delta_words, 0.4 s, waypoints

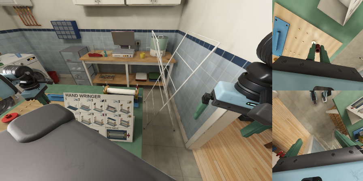R 247 246 144, 0 100 0, -89 0 45, 110. L -559 421 385, 0 100 -1, 21 -1 -98, 15. Base. Head 27 40. Camera 1440, 0 64 77, 100 0 0

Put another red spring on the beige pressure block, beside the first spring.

R down 1 tipaway 0 L right 118 up 34 away 89 cw 1 close 8 B500500500
